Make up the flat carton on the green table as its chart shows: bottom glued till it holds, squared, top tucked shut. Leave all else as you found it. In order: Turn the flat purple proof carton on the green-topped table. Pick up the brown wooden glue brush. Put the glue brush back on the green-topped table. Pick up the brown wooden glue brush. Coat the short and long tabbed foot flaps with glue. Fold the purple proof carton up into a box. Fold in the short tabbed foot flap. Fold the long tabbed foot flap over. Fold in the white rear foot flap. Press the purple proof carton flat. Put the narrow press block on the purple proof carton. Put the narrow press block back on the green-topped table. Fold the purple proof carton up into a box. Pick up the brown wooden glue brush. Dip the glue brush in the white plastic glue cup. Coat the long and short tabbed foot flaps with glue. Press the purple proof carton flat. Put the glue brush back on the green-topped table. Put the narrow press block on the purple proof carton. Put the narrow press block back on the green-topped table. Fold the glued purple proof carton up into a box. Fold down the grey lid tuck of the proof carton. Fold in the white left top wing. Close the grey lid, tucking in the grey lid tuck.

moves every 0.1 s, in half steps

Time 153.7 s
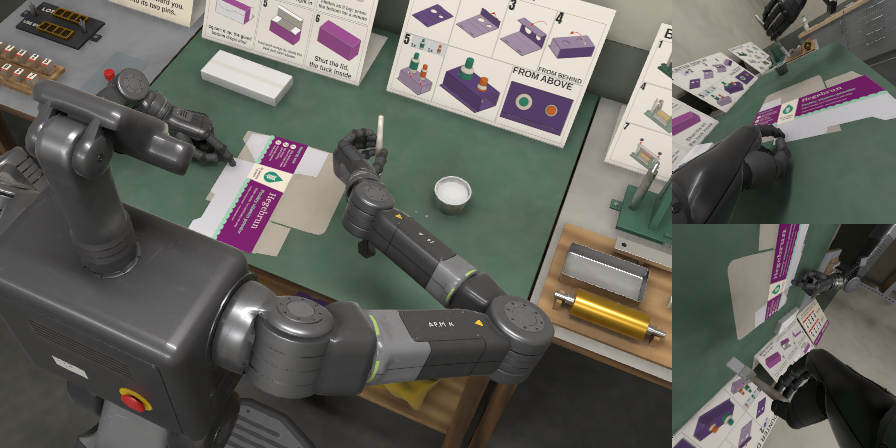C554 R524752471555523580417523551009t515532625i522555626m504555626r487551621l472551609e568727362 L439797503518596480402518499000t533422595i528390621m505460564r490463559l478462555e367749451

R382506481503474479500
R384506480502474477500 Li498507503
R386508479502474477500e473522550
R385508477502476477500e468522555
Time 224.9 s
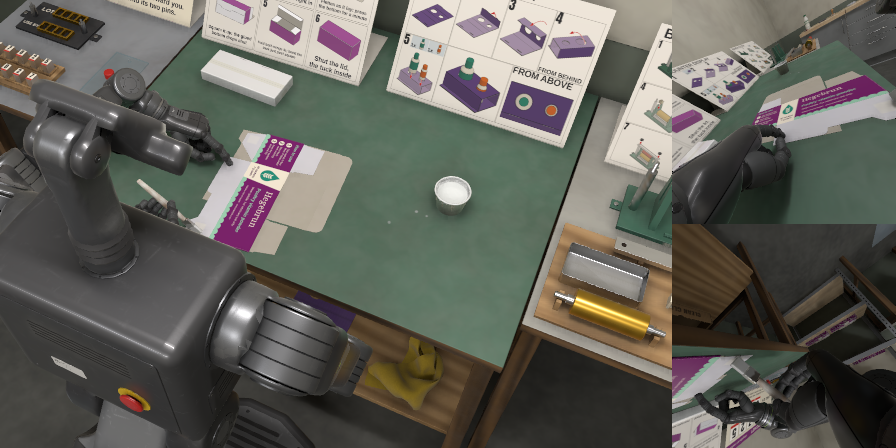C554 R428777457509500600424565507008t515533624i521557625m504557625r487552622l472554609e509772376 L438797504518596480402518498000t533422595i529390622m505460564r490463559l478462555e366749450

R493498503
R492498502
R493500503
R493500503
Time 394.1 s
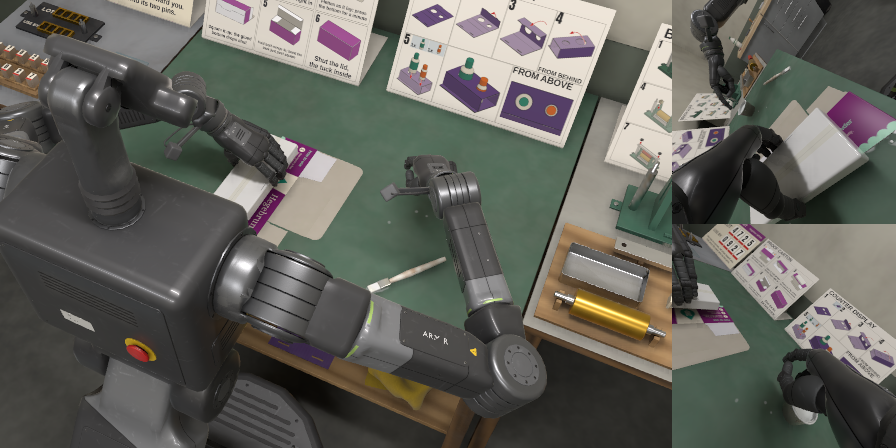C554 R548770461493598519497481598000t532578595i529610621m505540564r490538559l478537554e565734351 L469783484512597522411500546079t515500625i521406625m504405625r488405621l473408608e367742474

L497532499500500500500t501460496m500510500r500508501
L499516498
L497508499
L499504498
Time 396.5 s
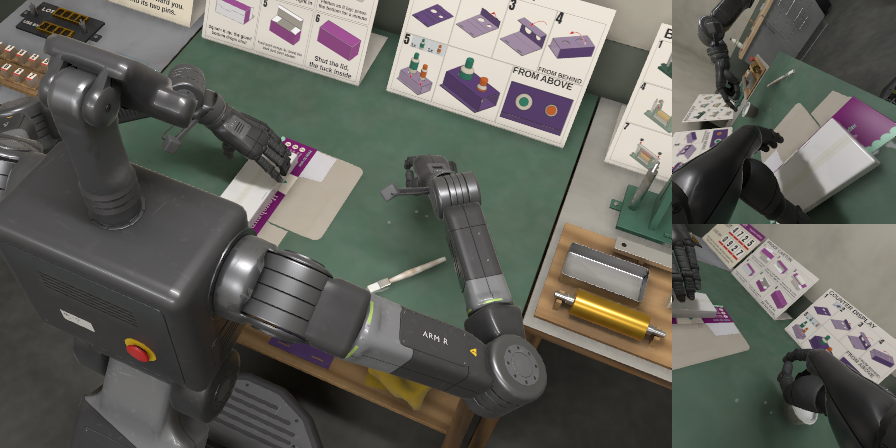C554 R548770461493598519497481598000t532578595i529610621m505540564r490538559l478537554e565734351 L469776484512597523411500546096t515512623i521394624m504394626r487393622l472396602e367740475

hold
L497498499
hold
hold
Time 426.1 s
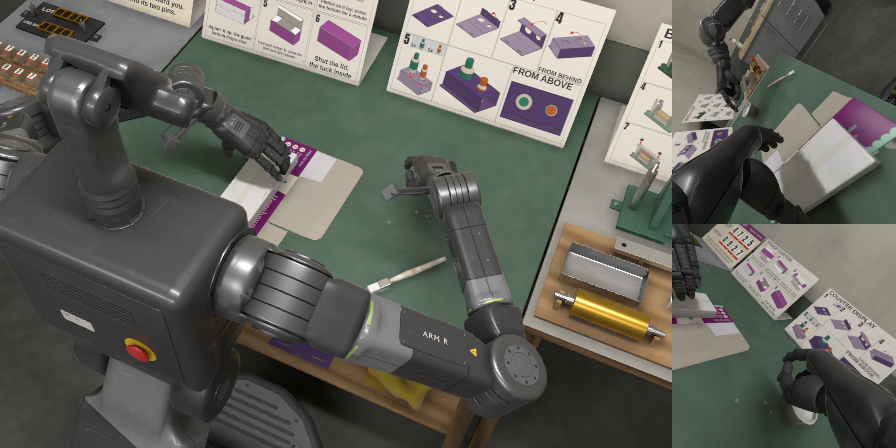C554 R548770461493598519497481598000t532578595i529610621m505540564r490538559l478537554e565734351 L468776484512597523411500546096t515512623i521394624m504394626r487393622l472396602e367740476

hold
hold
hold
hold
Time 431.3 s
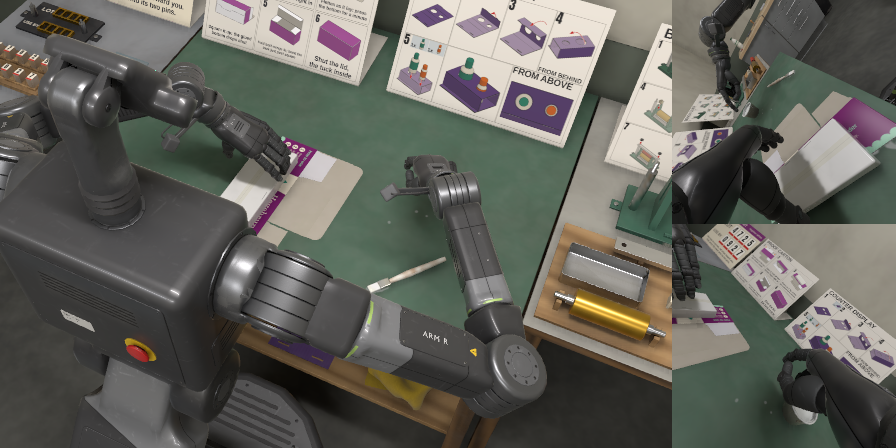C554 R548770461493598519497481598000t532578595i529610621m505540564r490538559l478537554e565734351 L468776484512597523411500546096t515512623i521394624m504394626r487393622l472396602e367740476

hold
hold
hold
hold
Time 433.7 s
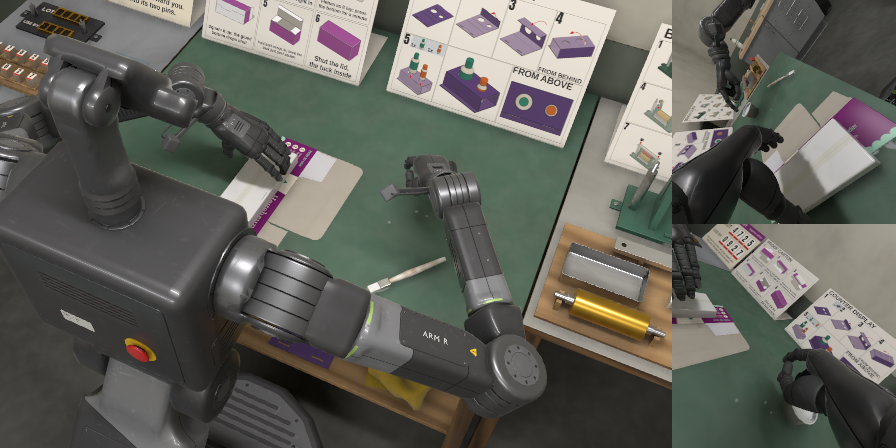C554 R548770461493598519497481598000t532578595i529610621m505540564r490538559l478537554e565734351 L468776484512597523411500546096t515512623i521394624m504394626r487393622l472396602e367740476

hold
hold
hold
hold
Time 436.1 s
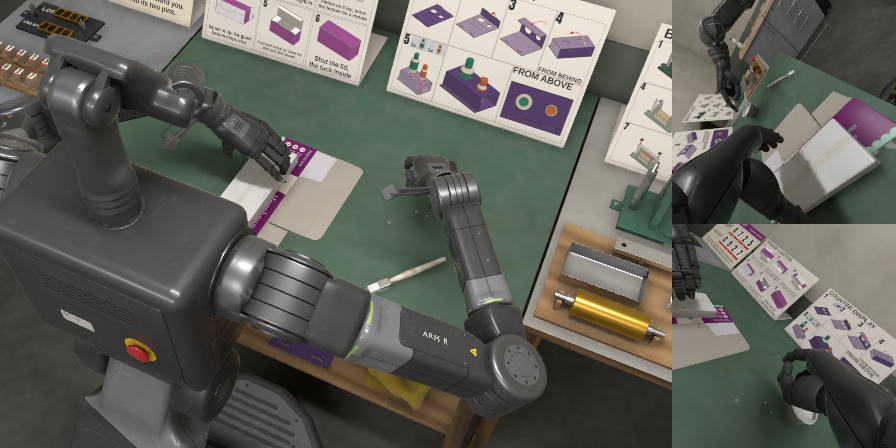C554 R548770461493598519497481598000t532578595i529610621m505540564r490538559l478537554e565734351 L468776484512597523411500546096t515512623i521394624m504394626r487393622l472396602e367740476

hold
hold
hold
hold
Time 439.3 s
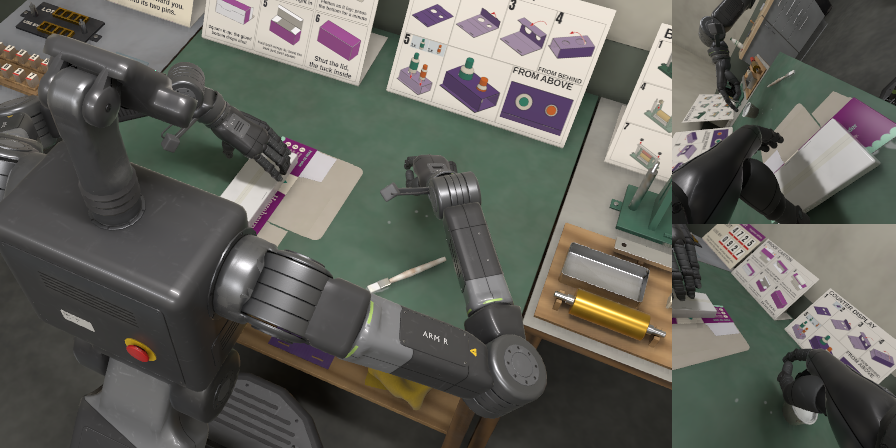C554 R548770461493598519497481598000t532578595i529610621m505540564r490538559l478537554e565734351 L468776484512597523411500546096t515512623i521394624m504394626r487393622l472396602e367740476

hold
hold
hold
hold
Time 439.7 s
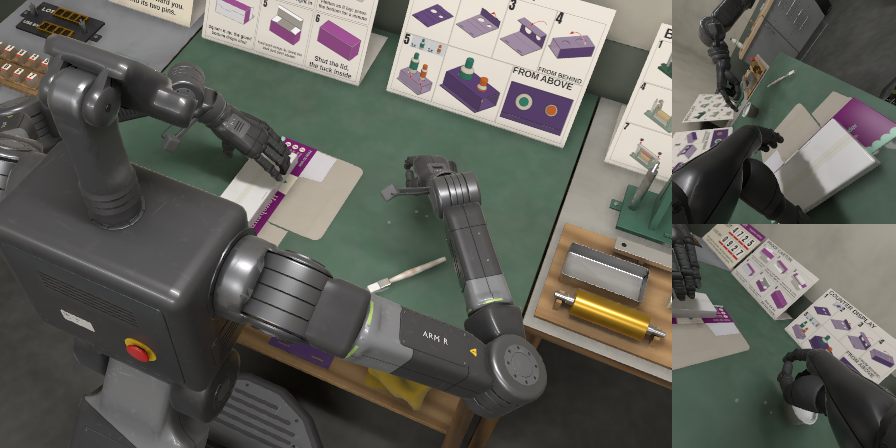C554 R548770461493598519497481598000t532578595i529610621m505540564r490538559l478537554e565734351 L468776484512597523411500546096t515512623i521394624m504394626r487393622l472396602e367740476

hold
hold
hold
hold
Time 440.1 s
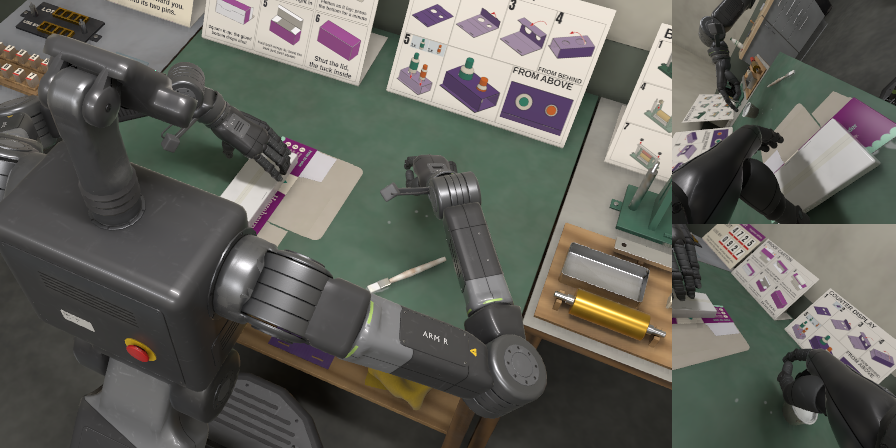C554 R548770461493598519497481598000t532578595i529610621m505540564r490538559l478537554e565734351 L468776484512597523411500546096t515512623i521394624m504394626r487393622l472396602e367740476

hold
hold
hold
hold
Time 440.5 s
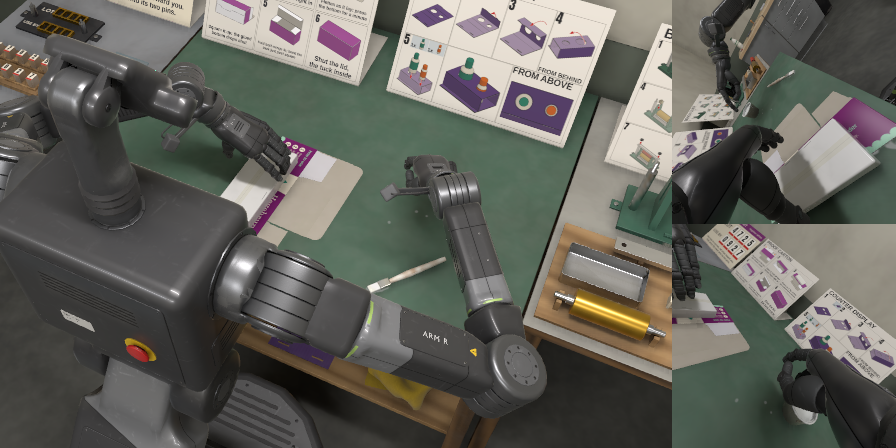C554 R548770461493598519497481598000t532578595i529610621m505540564r490538559l478537554e565734351 L468776484512597523411500546096t515512623i521394624m504394626r487393622l472396602e367740476

hold
hold
hold
hold
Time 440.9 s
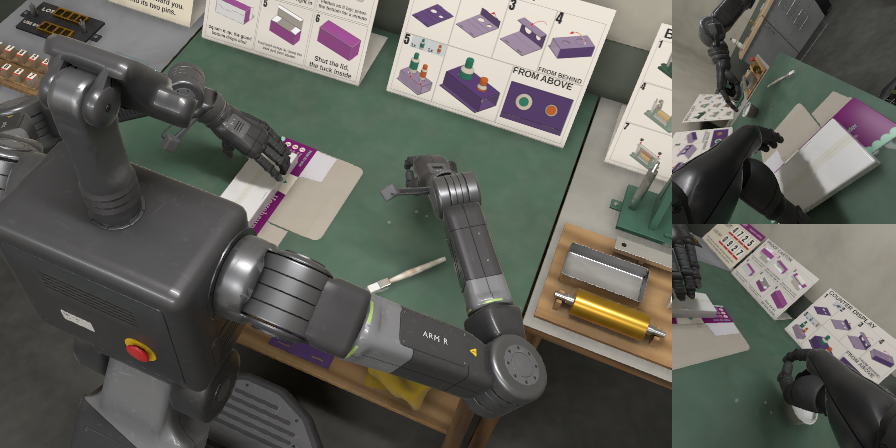C554 R548770461493598519497481598000t532578595i529610621m505540564r490538559l478537554e565734351 L468776484512597523411500546096t515512623i521394624m504394626r487393622l472396602e367740476

hold
hold
hold
hold
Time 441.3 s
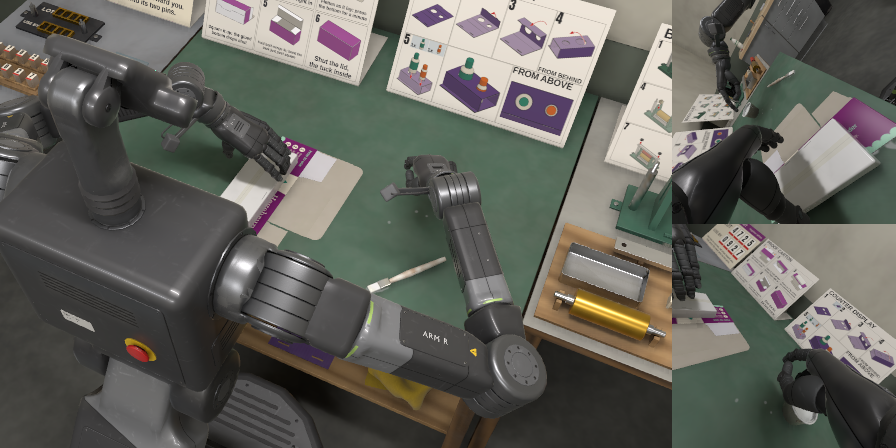C554 R548770461493598519497481598000t532578595i529610621m505540564r490538559l478537554e565734351 L468776484512597523411500546096t515512623i521394624m504394626r487393622l472396602e367740476

hold
hold
hold
hold
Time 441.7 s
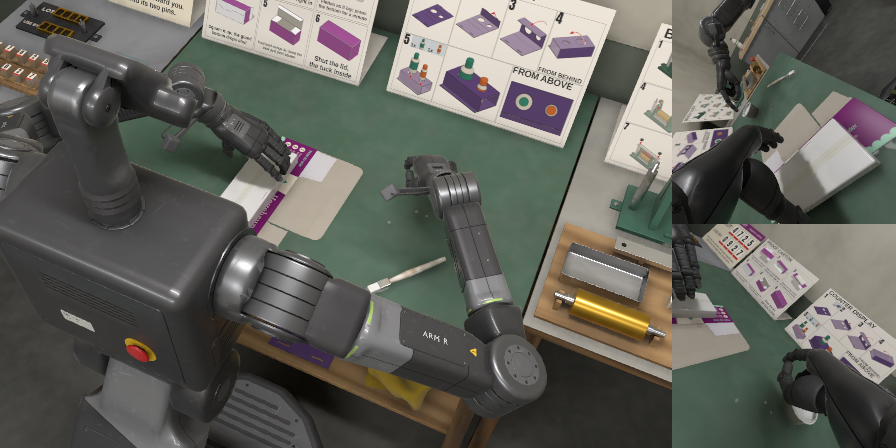C554 R548770461493598519497481598000t532578595i529610621m505540564r490538559l478537554e565734351 L468776484512597523411500546096t515512623i521394624m504394626r487393622l472396602e367740476

hold
hold
hold
hold
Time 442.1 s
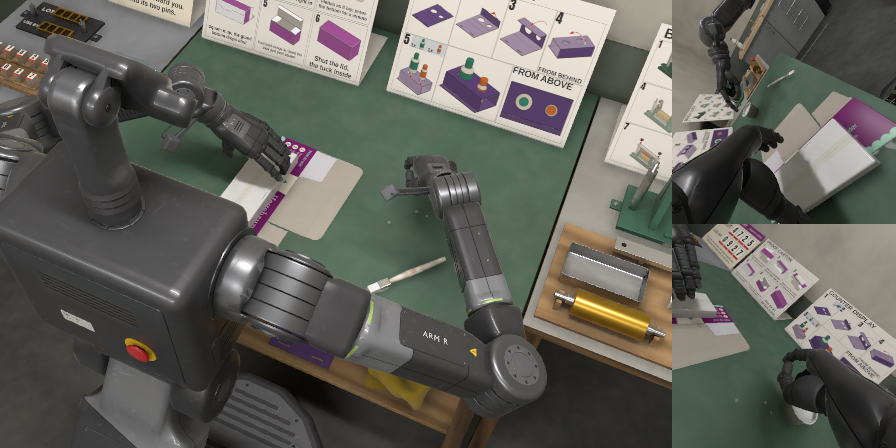C554 R548770461493598519497481598000t532578595i529610621m505540564r490538559l478537554e565734351 L468776484512597523411500546096t515512623i521394624m504394626r487393622l472396602e367740476

hold
hold
hold
hold
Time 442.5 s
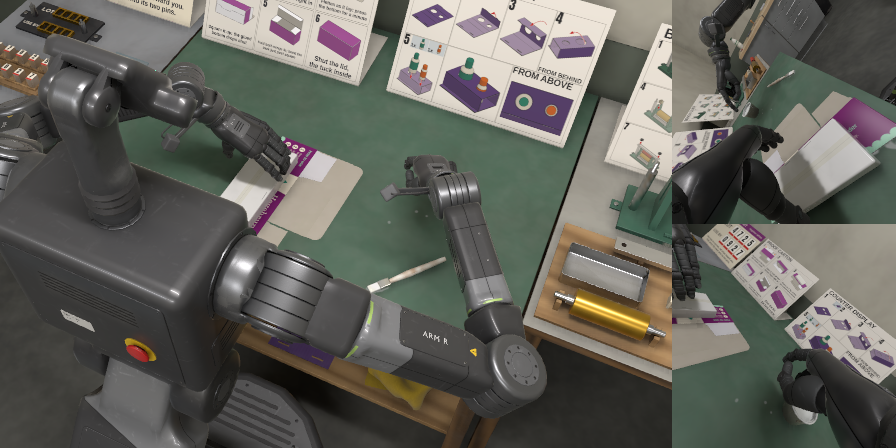C554 R548770461493598519497481598000t532578595i529610621m505540564r490538559l478537554e565734351 L468776484512597523411500546096t515512623i521394624m504394626r487393622l472396602e367740476

hold
hold
hold
hold
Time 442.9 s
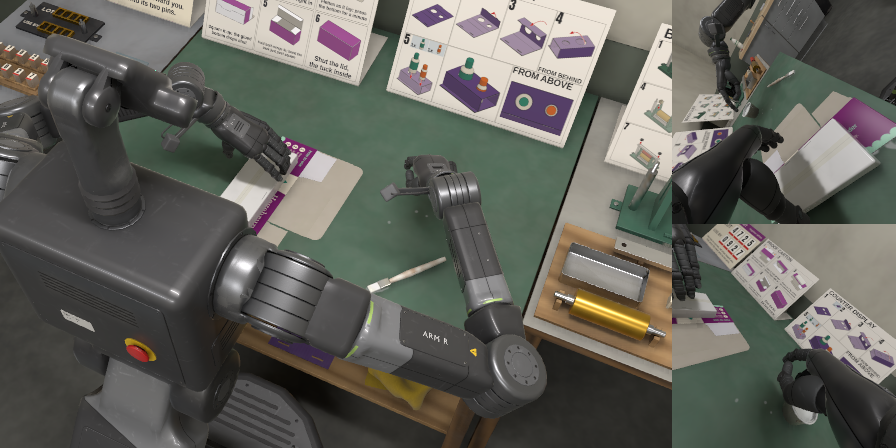C554 R548770461493598519497481598000t532578595i529610621m505540564r490538559l478537554e565734351 L468776484512597523411500546096t515512623i521394624m504394626r487393622l472396602e367740476

hold
hold
hold
hold
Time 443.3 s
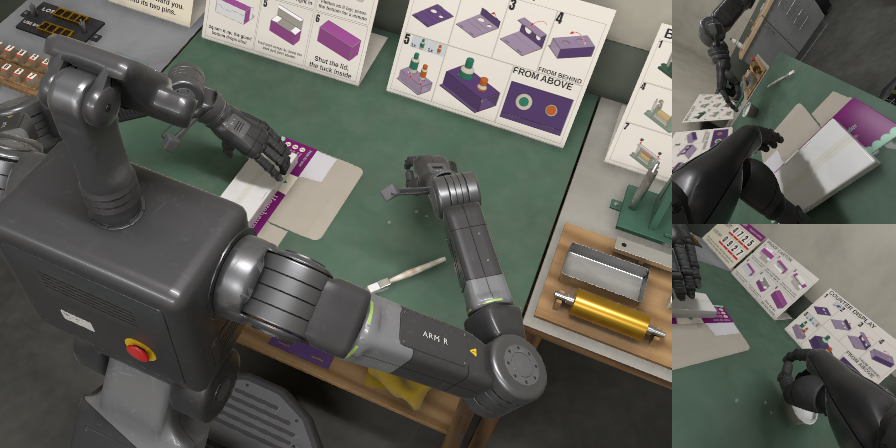C554 R548770461493598519497481598000t532578595i529610621m505540564r490538559l478537554e565734351 L468776484512597523411500546096t515512623i521394624m504394626r487393622l472396602e367740476

hold
hold
hold
hold
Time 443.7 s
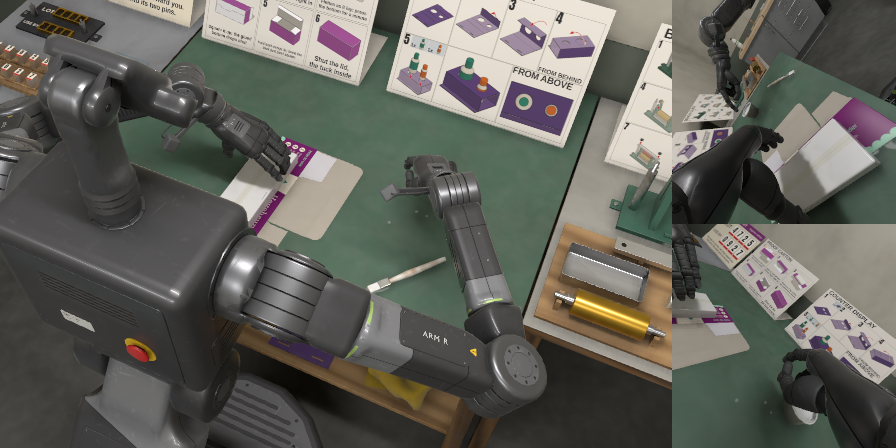C554 R548770461493598519497481598000t532578595i529610621m505540564r490538559l478537554e565734351 L468776484512597523411500546096t515512623i521394624m504394626r487393622l472396602e367740476

hold
hold
hold
hold
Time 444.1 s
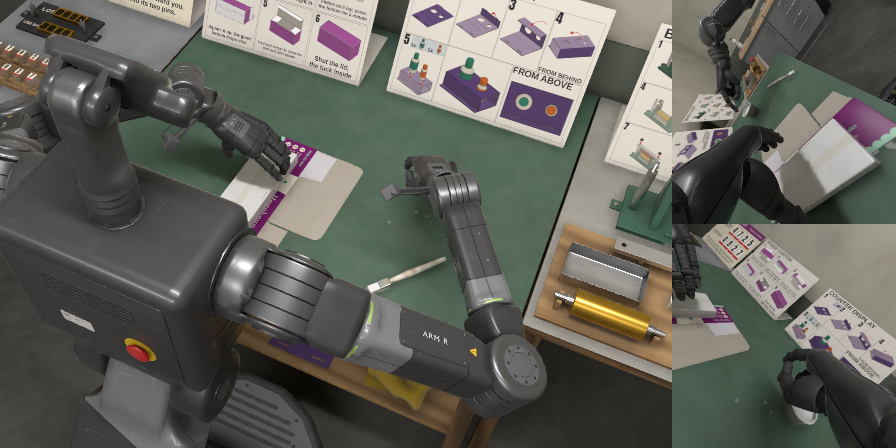C554 R548770461493598519497481598000t532578595i529610621m505540564r490538559l478537554e565734351 L468776484512597523411500546096t515512623i521394624m504394626r487393622l472396602e367740476

hold
hold
hold
hold
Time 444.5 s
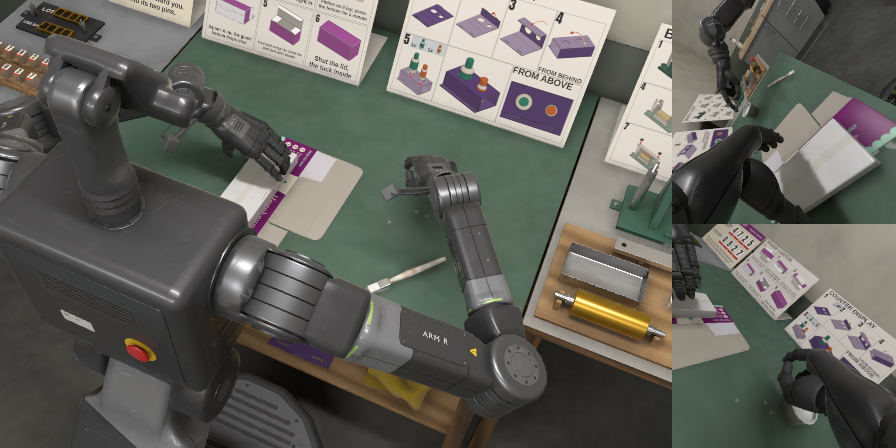C554 R548770461493598519497481598000t532578595i529610621m505540564r490538559l478537554e565734351 L468776484512597523411500546096t515512623i521394624m504394626r487393622l472396602e367740476

hold
hold
hold
hold
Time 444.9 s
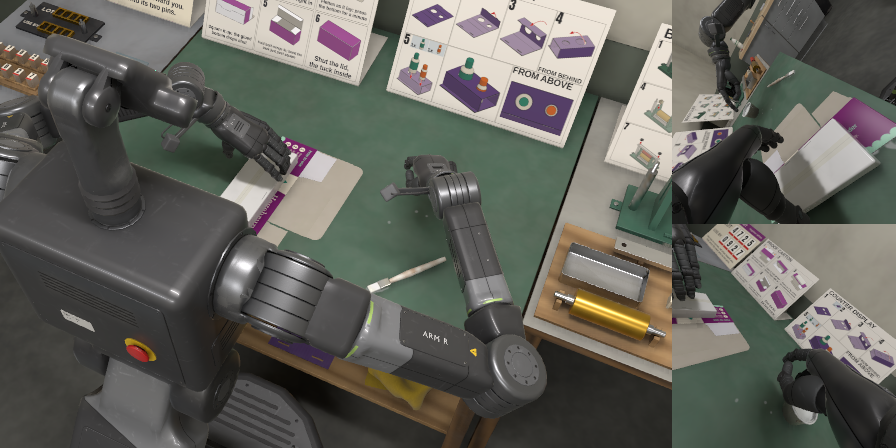C554 R548770461493598519497481598000t532578595i529610621m505540564r490538559l478537554e565734351 L468776484512597523411500546096t515512623i521394624m504394626r487393622l472396602e367740476

hold
hold
hold
hold
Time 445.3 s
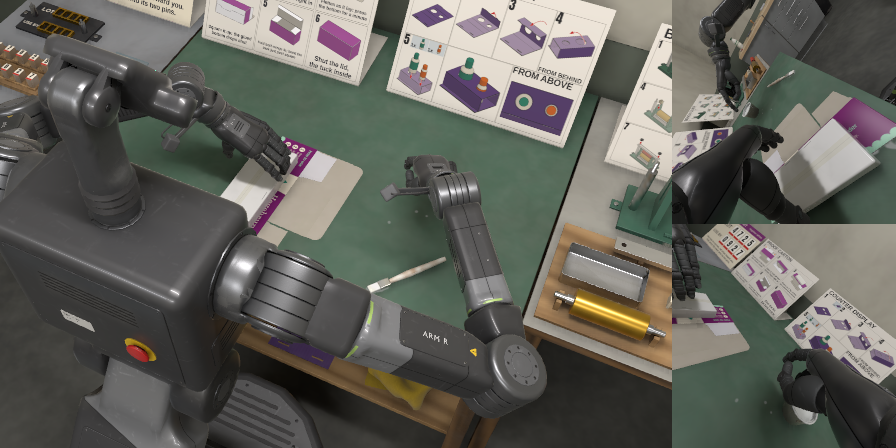C554 R548770461493598519497481598000t532578595i529610621m505540564r490538559l478537554e565734351 L468776484512597523411500546096t515512623i521394624m504394626r487393622l472396602e367740476

hold
hold
hold
hold
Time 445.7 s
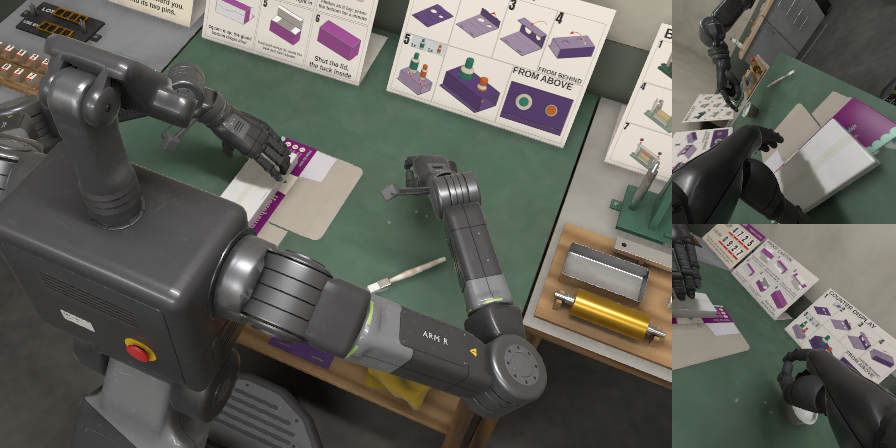C554 R548770461493598519497481598000t532578595i529610621m505540564r490538559l478537554e565734351 L468776484512597523411500546096t515512623i521394624m504394626r487393622l472396602e367740476

hold
hold
hold
hold
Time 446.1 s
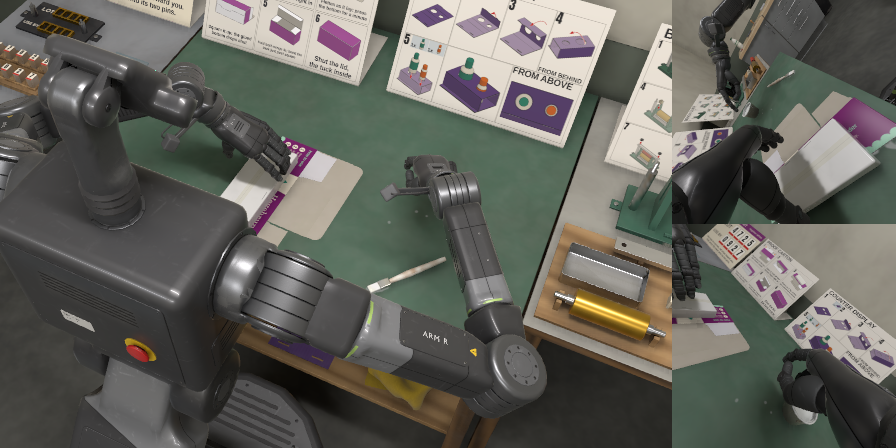C554 R548770461493598519497481598000t532578595i529610621m505540564r490538559l478537554e565734351 L468776484512597523411500546096t515512623i521394624m504394626r487393622l472396602e367740476

hold
hold
hold
hold
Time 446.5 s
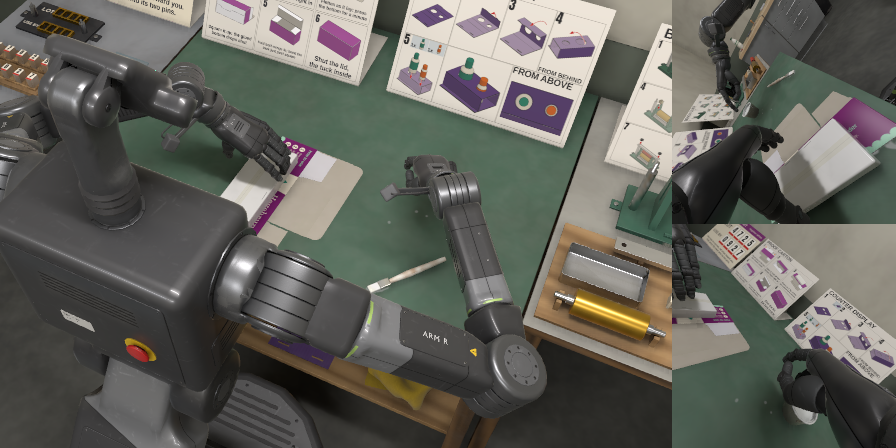C554 R548770461493598519497481598000t532578595i529610621m505540564r490538559l478537554e565734351 L468776484512597523411500546096t515512623i521394624m504394626r487393622l472396602e367740476

hold
hold
hold
hold
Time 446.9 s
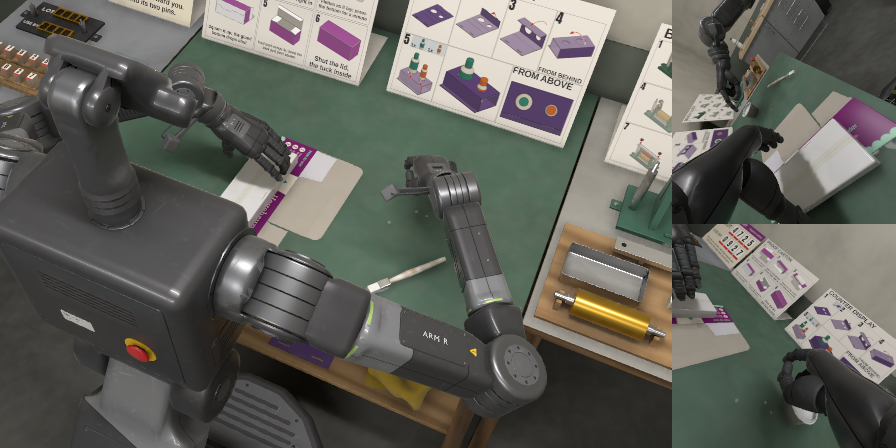C554 R548770461493598519497481598000t532578595i529610621m505540564r490538559l478537554e565734351 L468776484512597523411500546096t515512623i521394624m504394626r487393622l472396602e367740476

hold
hold
hold
hold
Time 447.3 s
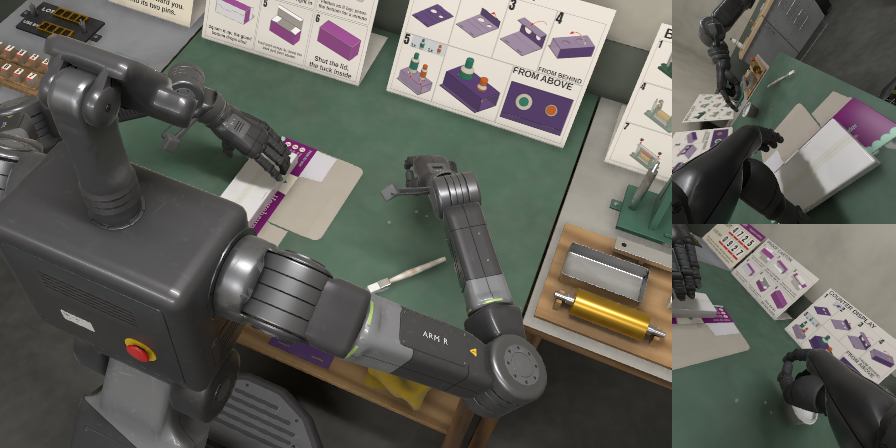C554 R548770461493598519497481598000t532578595i529610621m505540564r490538559l478537554e565734351 L468776484512597523411500546096t515512623i521394624m504394626r487393622l472396602e367740476

hold
hold
hold
hold
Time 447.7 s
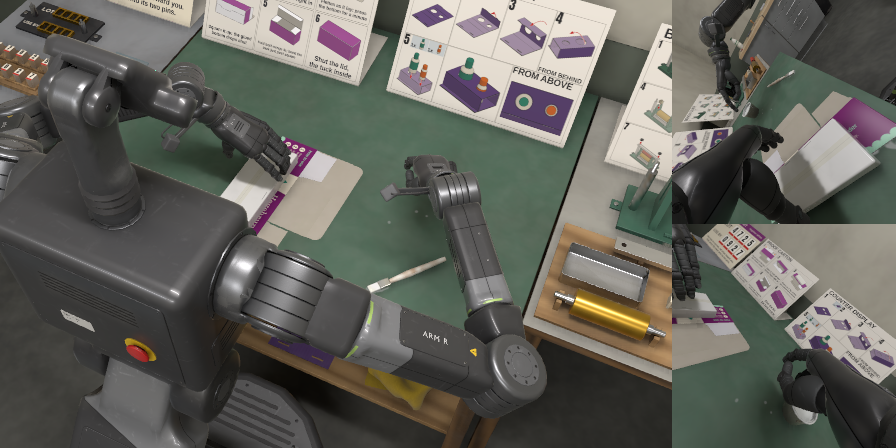C554 R548770461493598519497481598000t532578595i529610621m505540564r490538559l478537554e565734351 L468776484512597523411500546096t515512623i521394624m504394626r487393622l472396602e367740476

hold
hold
hold
hold
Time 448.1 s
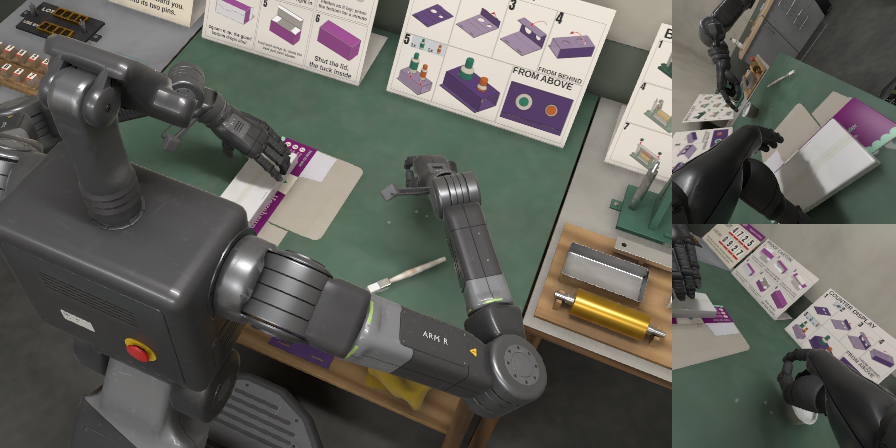C554 R548770461493598519497481598000t532578595i529610621m505540564r490538559l478537554e565734351 L468776484512597523411500546096t515512623i521394624m504394626r487393622l472396602e367740476

hold
hold
hold
hold
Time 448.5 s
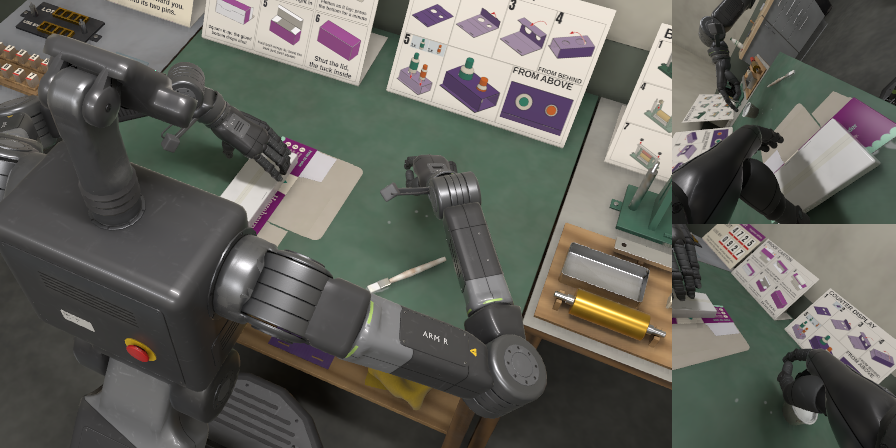C554 R548770461493598519497481598000t532578595i529610621m505540564r490538559l478537554e565734351 L468776484512597523411500546096t515512623i521394624m504394626r487393622l472396602e367740476

hold
hold
hold
hold
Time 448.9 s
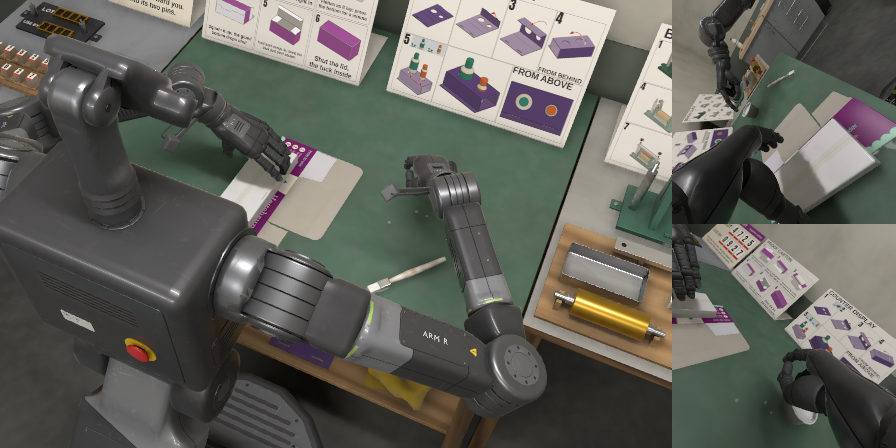C554 R548770461493598519497481598000t532578595i529610621m505540564r490538559l478537554e565734351 L468776484512597523411500546096t515512623i521394624m504394626r487393622l472396602e367740476

hold
hold
hold
hold
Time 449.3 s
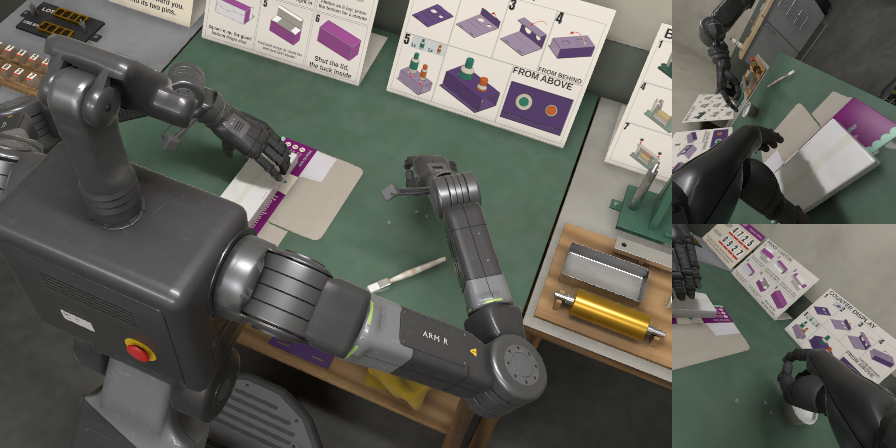C554 R548770461493598519497481598000t532578595i529610621m505540564r490538559l478537554e565734351 L468776484512597523411500546096t515512623i521394624m504394626r487393622l472396602e367740476

hold
hold
hold
hold
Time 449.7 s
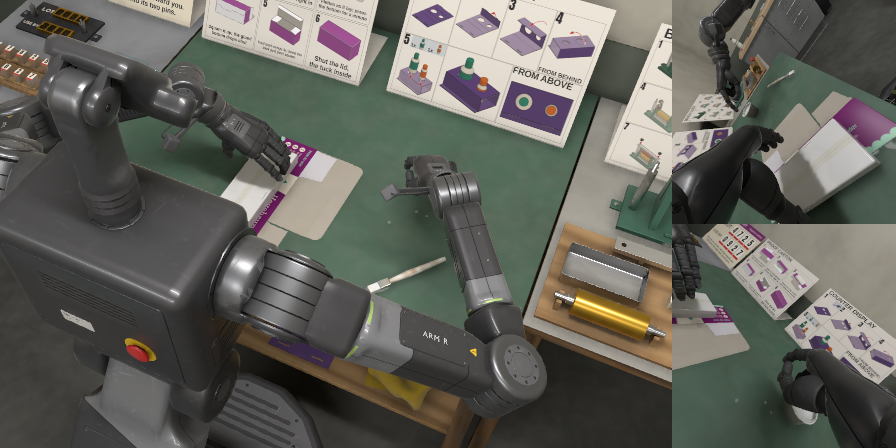C554 R548770461493598519497481598000t532578595i529610621m505540564r490538559l478537554e565734351 L468776484512597523411500546096t515512623i521394624m504394626r487393622l472396602e367740476

hold
hold
hold
hold
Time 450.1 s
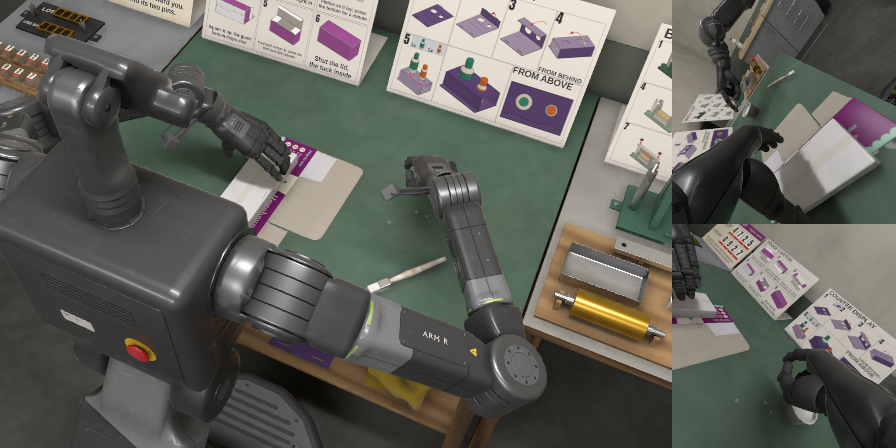C554 R548770461493598519497481598000t532578595i529610621m505540564r490538559l478537554e565734351 L468776484512597523411500546096t515512623i521394624m504394626r487393622l472396602e367740476

hold
hold
hold
hold
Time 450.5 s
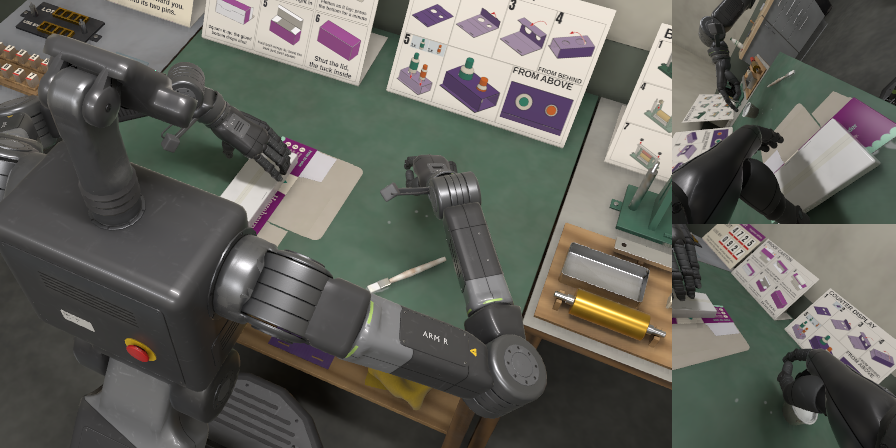C554 R548770461493598519497481598000t532578595i529610621m505540564r490538559l478537554e565734351 L468776484512597523411500546096t515512623i521394624m504394626r487393622l472396602e367740476

hold
hold
hold
hold
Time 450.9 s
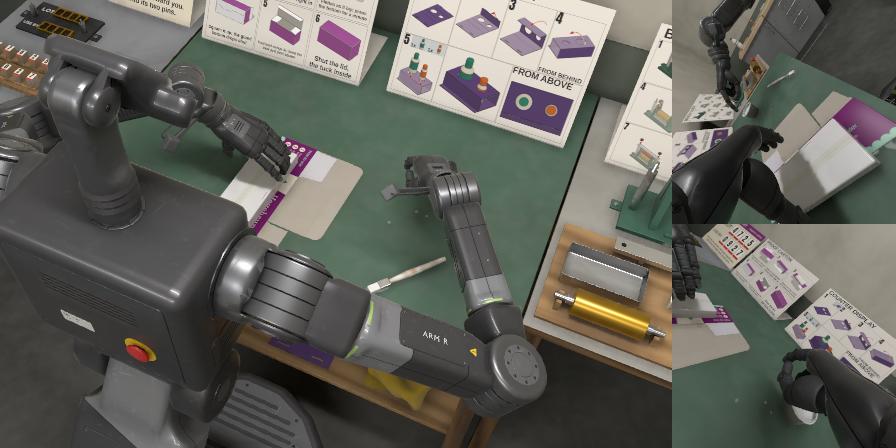C554 R548770461493598519497481598000t532578595i529610621m505540564r490538559l478537554e565734351 L468776484512597523411500546096t515512623i521394624m504394626r487393622l472396602e367740476

hold
hold
hold
hold
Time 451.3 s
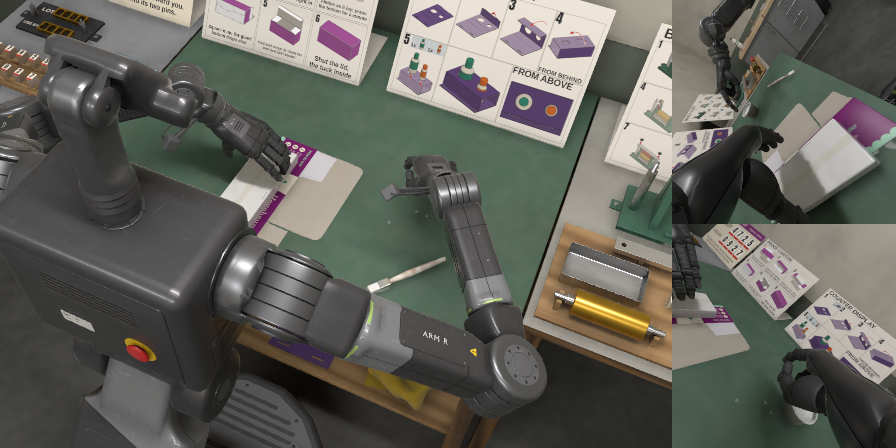C554 R548770461493598519497481598000t532578595i529610621m505540564r490538559l478537554e565734351 L468776484512597523411500546096t515512623i521394624m504394626r487393622l472396602e367740476

hold
hold
hold
hold
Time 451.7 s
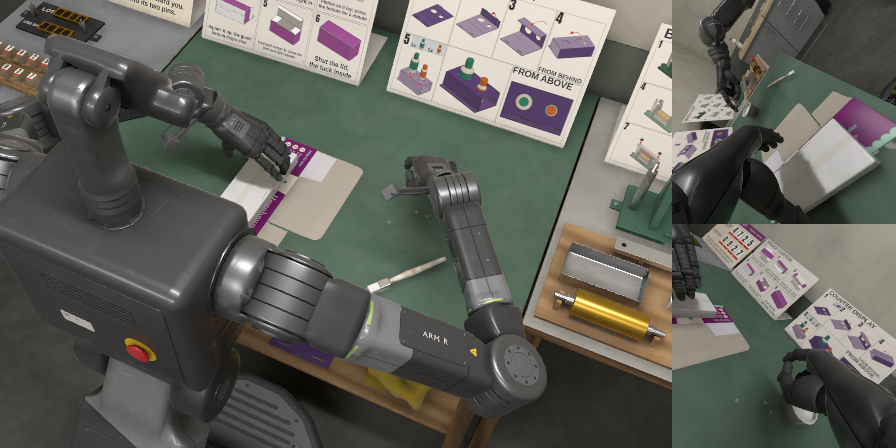C554 R548770461493598519497481598000t532578595i529610621m505540564r490538559l478537554e565734351 L468776484512597523411500546096t515512623i521394624m504394626r487393622l472396602e367740476

hold
hold
hold
hold
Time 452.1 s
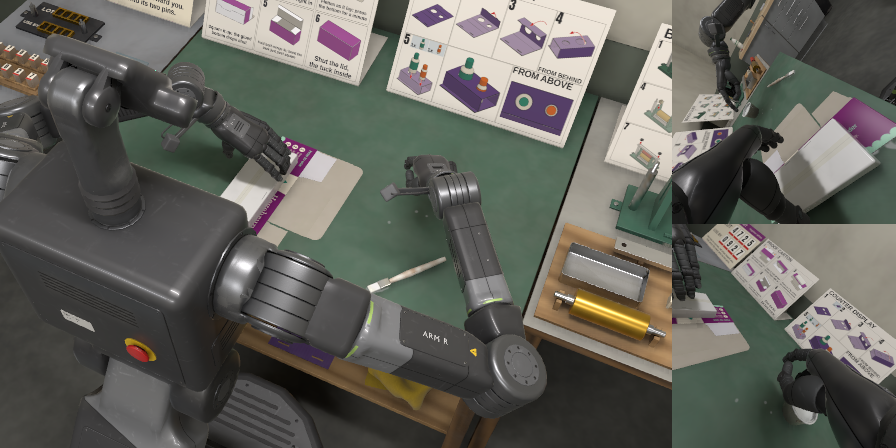C554 R548770461493598519497481598000t532578595i529610621m505540564r490538559l478537554e565734351 L468776484512597523411500546096t515512623i521394624m504394626r487393622l472396602e367740476

hold
hold
hold
hold
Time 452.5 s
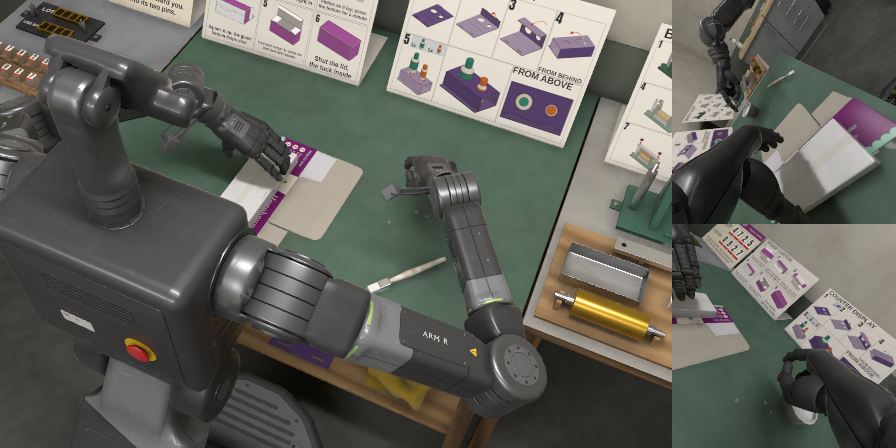C554 R548770461493598519497481598000t532578595i529610621m505540564r490538559l478537554e565734351 L468776484512597523411500546096t515512623i521394624m504394626r487393622l472396602e367740476

hold
hold
hold
hold
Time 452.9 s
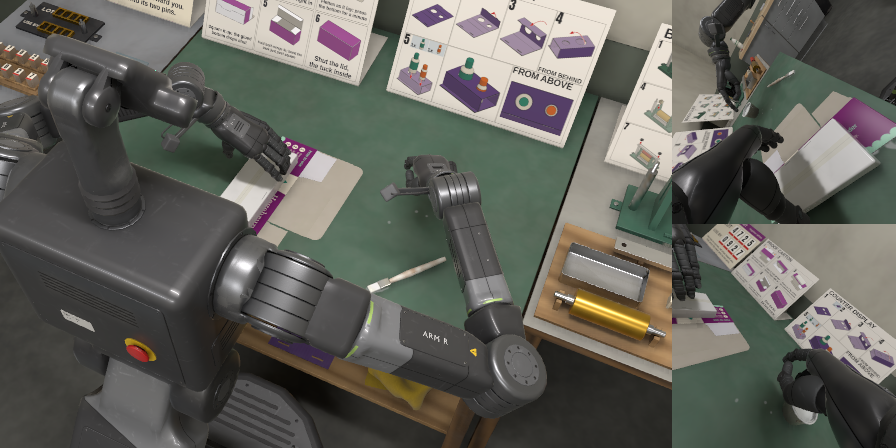C554 R548770461493598519497481598000t532578595i529610621m505540564r490538559l478537554e565734351 L468776484512597523411500546096t515512623i521394624m504394626r487393622l472396602e367740476

hold
hold
hold
hold
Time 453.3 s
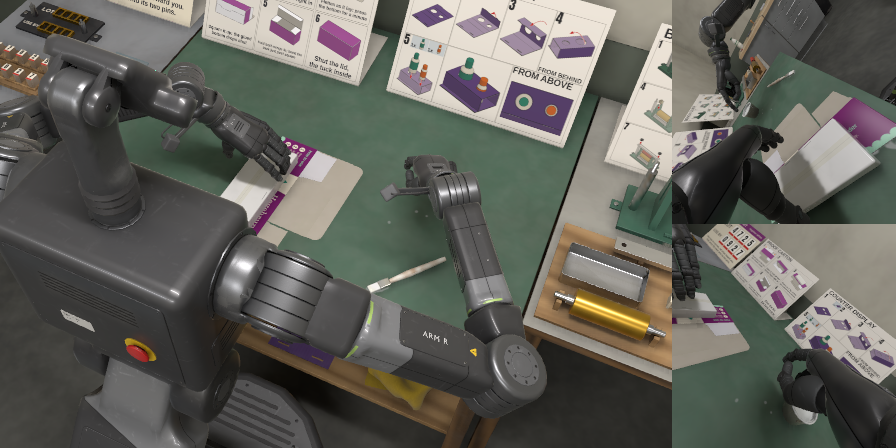C554 R548770461493598519497481598000t532578595i529610621m505540564r490538559l478537554e565734351 L468776484512597523411500546096t515512623i521394624m504394626r487393622l472396602e367740476

hold
hold
hold
hold
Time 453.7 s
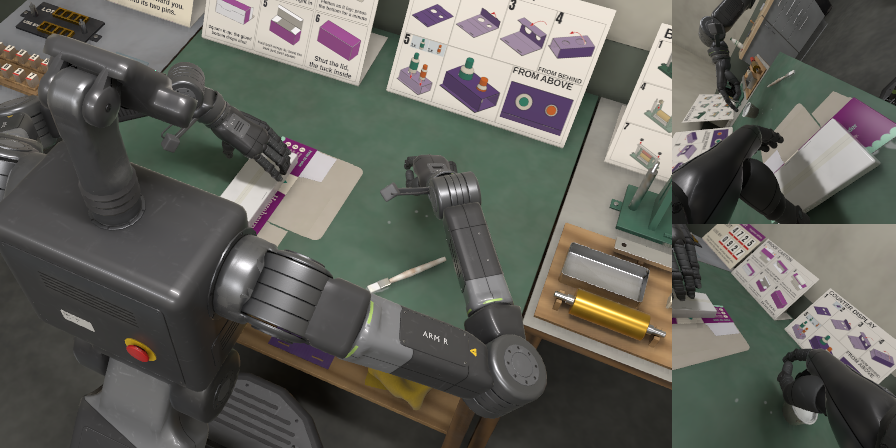C554 R548770461493598519497481598000t532578595i529610621m505540564r490538559l478537554e565734351 L468776484512597523411500546096t515512623i521394624m504394626r487393622l472396602e367740476

hold
hold
hold
hold
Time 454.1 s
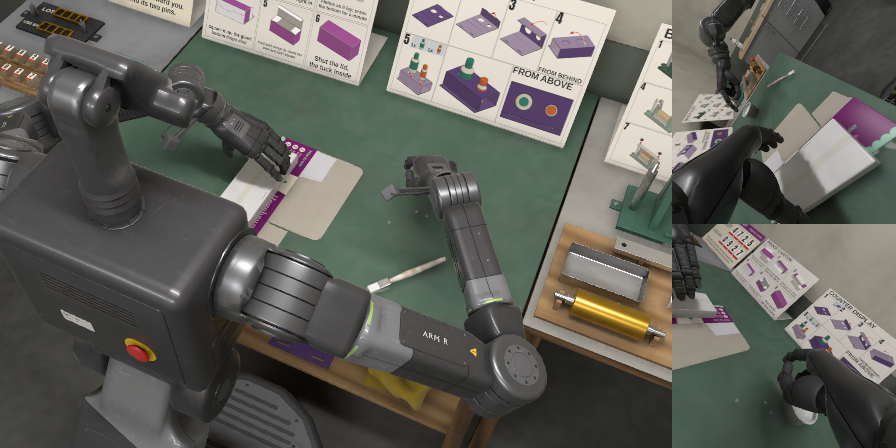C554 R548770461493598519497481598000t532578595i529610621m505540564r490538559l478537554e565734351 L468776484512597523411500546096t515512623i521394624m504394626r487393622l472396602e367740476

hold
hold
hold
hold
